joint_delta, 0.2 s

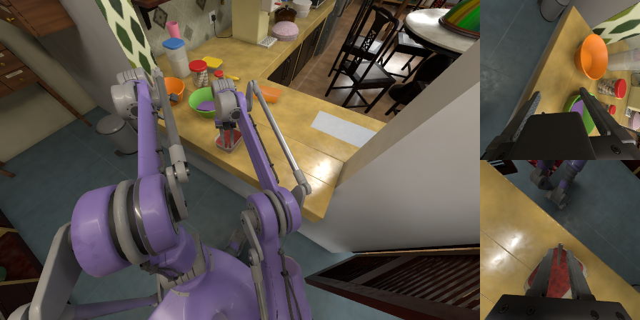R joints -52 49 78 -5 94 17, 352 320 68, -16 -12 -98, -58 82 0, 26. L joints 56 -2 94 13 49 68, 300 615 171, 37 44 -82, 69 46 56, 80. Torso joints 208. Camera 18 37 639, 44 29 -85, 55 -84 0

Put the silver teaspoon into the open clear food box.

R503463476495472506540 L500498499500499500500
